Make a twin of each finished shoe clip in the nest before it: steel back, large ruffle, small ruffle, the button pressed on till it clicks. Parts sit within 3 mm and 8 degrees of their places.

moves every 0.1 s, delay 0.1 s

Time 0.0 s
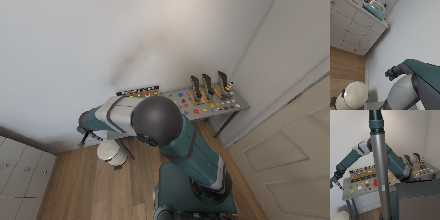C552 R397646315500600500407500537096t515488623i521606624m504606625e495548279

hold
B504500506
B515500520
R500500500 B530501539
B542502555
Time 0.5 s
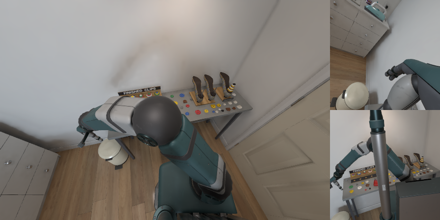C552 R397646316500600500407500537096t515488623i521606624m504606625e495548280

R499500501 B548503563
R499500499 B547503561
B541502552
B529501536
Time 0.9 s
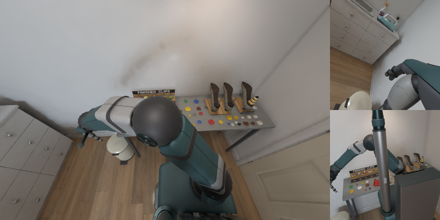C552 R397646315500600500407500537096t515488623i521606624m504606625e496548278

R501499500 B514500518
hold
R501499499
hold
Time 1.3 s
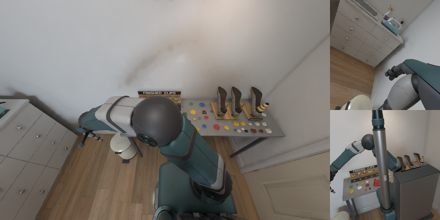C552 R397646315500600500407500537096t515488623i521606624m504606625e495548280

hold
hold
hold
hold
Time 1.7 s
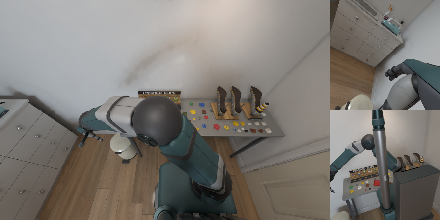C552 R397646315500600500407500537096t515488623i521606624m504606625e495548279

hold
Rm500499500
Ri498500500m500488501
Ri496500500m500457488
Ri495500500m501442464
Rm502455454
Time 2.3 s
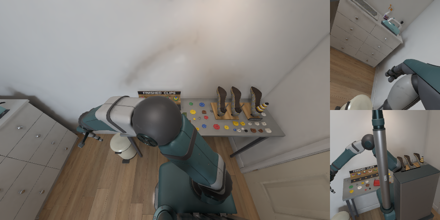C552 R397646315500600500407500537088t515488623i519605624m504578621e495548279

Ri498500500m502478464
Rm501495484
Rm500498493
Rm500499495
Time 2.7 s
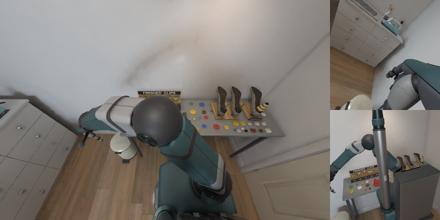C552 R397646315500600500407500537072t515488623i516605624m506544579e495548279

R502500502t500510501i499489501
R506501507500502500500t500512501
R512503515500503500500t500513501i500487501
R519506523500505501500t500510497i500488490
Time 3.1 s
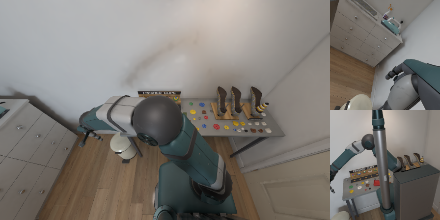C552 R399646317500600500408500539056t515498624i515595625m506543574e496548280

R525510530501507502500t500511490i500487486
R529515536501508503500t501513483i501489483
R532519539502509503500t500510485i501490490
R533521540502510504500t501511491i502490496
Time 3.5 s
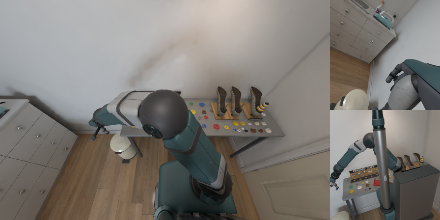C552 R408651330497600502412497548033t516513613i516579610m506543574e500547285

R532521540503510504500t500511496i501490499
R532521540504509504500t501510499i501489500
R532521540504509504500t501509499i500495500
R533521539504510505500t501506500i501495500
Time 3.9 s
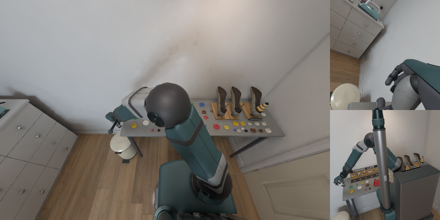C552 R421660346492599506420490559015t517525607i517566608m506543574e501549292

R533522539504510505500t501505500
R533521540504510504500t499496500i500498499
R533522540504509503500t500498499i501495499m500501498
R533521540504509503500t500502500i500499500m500501500
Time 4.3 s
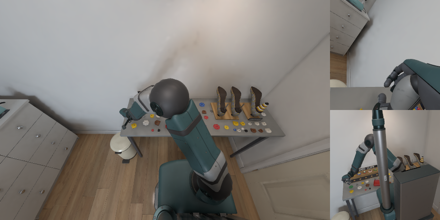C552 R434668362487598513430482569010t517528607i518563608m506543574e502553301

R533522539504509503500t501503500
R532524539504509503500t500501500
R530526536503509502500t500501499i500498499m500500499
R525527530501507501500t500501500i500501500m500500501
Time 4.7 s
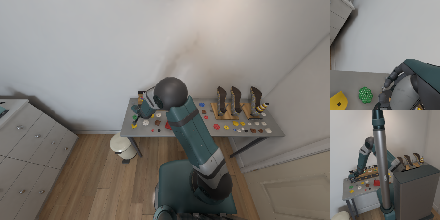C552 R446678378485597520440475576008t518530606i518562608m506544574e504561312

R519524523501505500500t500502500i500501500
R513519515501503500500m500500501
R508513508500502500500
R504506503500501500500
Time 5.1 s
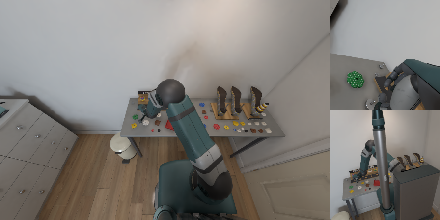C552 R453687386486597521446474580007t518531606i518563608m506544574e504567318

R502501501
hold
hold
R500500500
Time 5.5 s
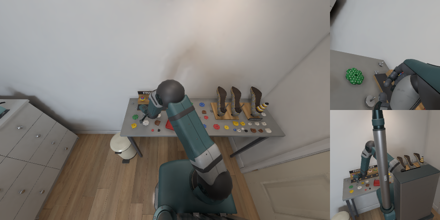C552 R454688386486597522446474580007t517532606i518563608m506544574e504568318

R500501500
R500505502
R500511504
R500519505
R499523505500501500500
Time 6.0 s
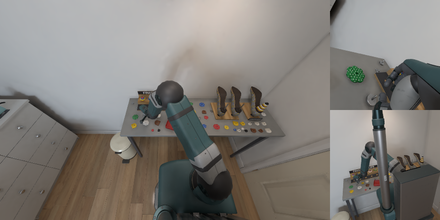C552 R454692388486597522446474580007t517532606i518563608m506544574e503571321

R500521503
R500514501
R500507500
hold
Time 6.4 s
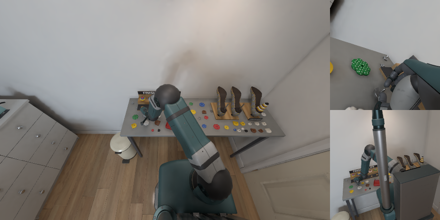C552 R453699388486597521447474581007t517532606i518563608m506544574e501577323

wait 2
R500499500500500500500t500505500i500495500
hold
Rt500504500i500495500
Ri501495500
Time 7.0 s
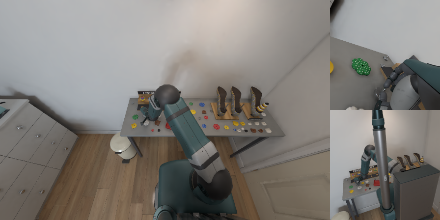C552 R453699388486597521447474581001t518536606i518559608m506544574e501576323

Rt500501500i501495500
Rt500497500i501495500
Rt500496500i500495500
Rt500500499i500499499
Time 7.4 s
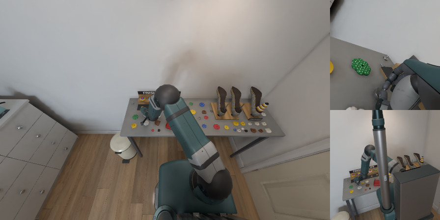C552 R453699388486597521447474581000t517535606i519554608m506544574e501576323

Rt500504499i500498498m500500497
Rt501506498i501497497
Rm500500497
Rm500500497
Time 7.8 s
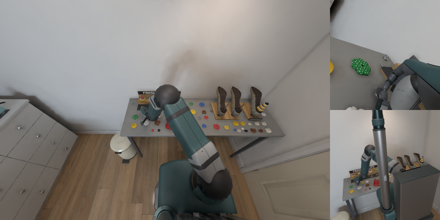C552 R453699388486597521447474581000t518536606i519553607m506544572e501576323

Ri500497499m500500497
Rt500503499m500500497
Rm500500497
R500498500
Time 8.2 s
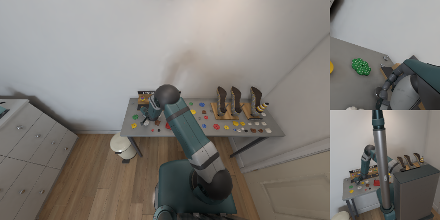C552 R453699388486597521447474581000t518537606i519553607m506544568e501576323

R500494500t501504499m500500497
R500487502
R499478506m500500497
R497475517500501500500
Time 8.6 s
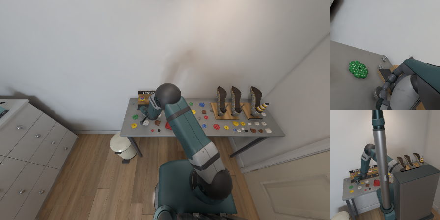C552 R453694389486597522447474581000t518537606i519553607m506544565e502573322

R493478533500502500500t500502499i500498499m500501499
R491488543500503500500m500500501
R491499545500503500500m500500503
R493506538
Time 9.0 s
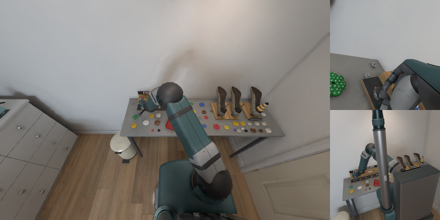C552 R450688405487597522449475582000t518537606i519553607m506544565e503576324

R496509526501502500500
R498509515t500503499i500497499
hold
Rt500502499i500498499
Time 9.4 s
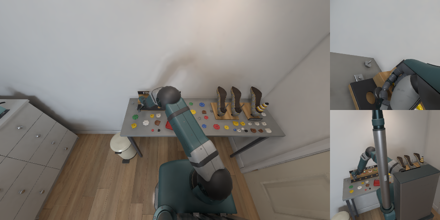C552 R448691412487597522451474583000t517537606i519553608m506544567e503583328

hold
Rm500500501
R500502500500500500500
R498506499
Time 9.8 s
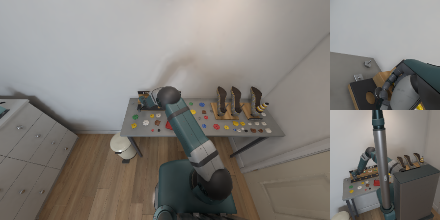C552 R448692412487597522451474583000t517537606i519553608m506544567e503583328

R497509498
R498510498
R499508499500500500500
R499507499
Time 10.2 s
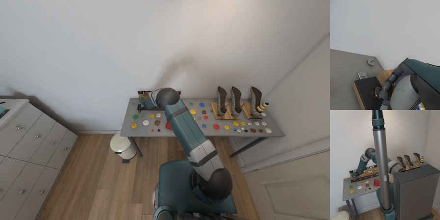C552 R448695412487597522450474583000t517537606i519553608m506544567e502585328

R499505500
R500502500
hold
hold
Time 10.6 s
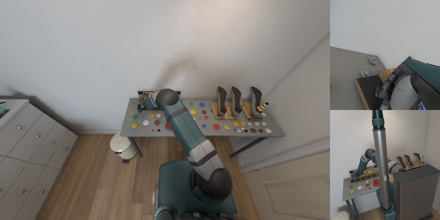C552 R447697412487597522450474583000t517537606i519553608m506544567e502586329

hold
Rt500501500i500499500
Rt500501500i500499500
Rt500498500i500502500
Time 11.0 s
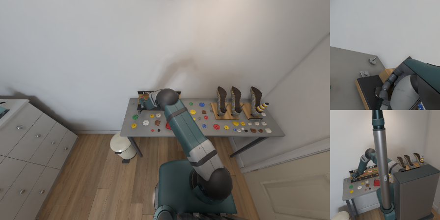C552 R447697412487597522450474583000t517537606i519553608m506544567e502586329

Rt500495501i499504500
Rt500493501i499508499m500500501
Rt500495500i499508499m500499503
Rt500500499i499505500m500499504
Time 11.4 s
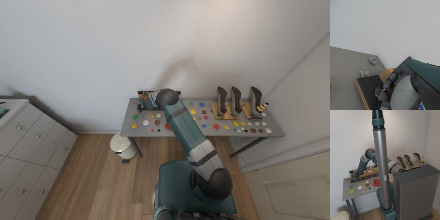C552 R447697412487597522450474583006t517531607i518560607m507544568e502586329

Rm500499504
Rm500500502
Rm500500502
R500499500i500499500m500500502
R500497500
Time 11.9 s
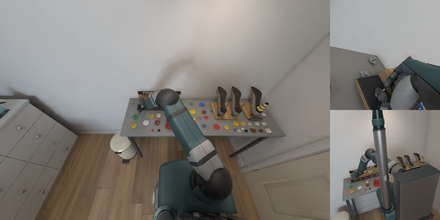C552 R447697412487597522450474583005t517532606i518562608m507543573e502586329

R501493500m500501501
R502488500
R503486501
R504487501
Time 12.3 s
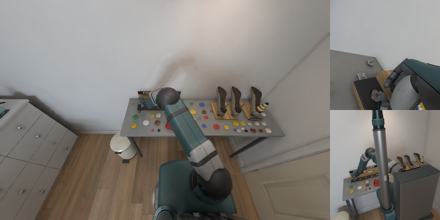C552 R448692412487597522451474583005t517533606i518562608m507543574e502583328

R503490501500501500500
hold
R501499500
hold
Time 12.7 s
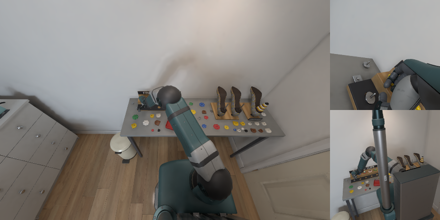C552 R449690412487597522451474583005t517533606i518562608m507544574e503581327

hold
R505495500t500489500i499511499
R512490499500501500500t498481503i497519502
R525489497500503500500
R538491495499505500500
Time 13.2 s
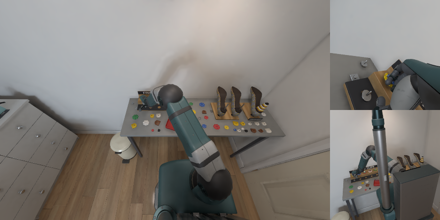C552 R454687412487597523453474584028t516517608i516577610m507544574e506577327

R549495494498508500500t499496501
R555498494497509501500
R557499494496510501500
R557500494495511501500
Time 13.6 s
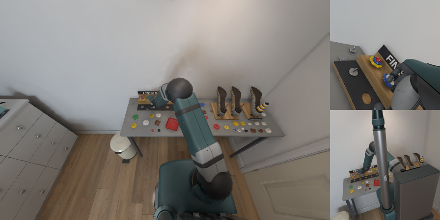C552 R475686409489597521464476590033t515514609i515580610m507544574e515570326

R558500494495512501500
R559500494494513501500
R559500495494513501500
R559500494494513502500
